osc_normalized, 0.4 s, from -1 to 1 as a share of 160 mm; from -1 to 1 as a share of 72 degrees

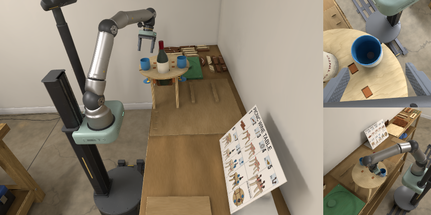R 293 415 367, -21 -41 -89, -89 46 0, 88. Base. Camera 501 -913 929, -8 78 -62, 100 4 -8

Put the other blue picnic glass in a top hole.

[-0.084, 0.116, 0.310, 0.175, -0.096, 0.000, -0.60, 0.000, 0.000, 0.000]
